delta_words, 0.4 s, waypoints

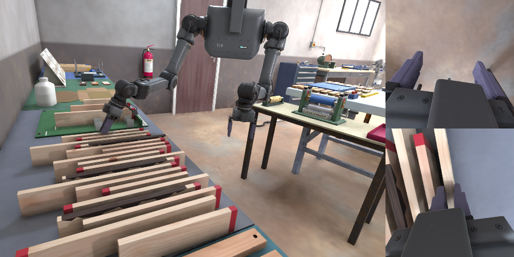R -372 400 962, -42 88 -21, -45 0 89, 18. L 254 393 1000, 0 100 0, -100 0 7, 94. Base. Camera 489, 3 35 93, 100 -7 0

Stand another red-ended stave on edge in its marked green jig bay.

R left 1 up 10 away 1 close 18 B500500500
